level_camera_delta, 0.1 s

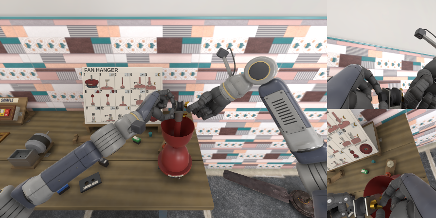R 75 302 397, -87 44 -23, 17 70 69, 0, tips 18 35 106, 19 55 107, 7 45 63, -10 43 56, -22 42 51. L 39 292 417, 84 41 36, -1 67 -74, 5, tips 18 -32 107, 18 -60 108, 6 -45 62, -10 -43 56, -22 -42 51. Base. Head 0 36. Camera 1379, 0 59 81, 100 0 0

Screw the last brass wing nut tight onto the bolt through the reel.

R500500500500500500508t500496500i499507500m500498508r500498505l501498505 L500501500500500500495t500485492i503516490m500500500r500501500l500500500 B500500500
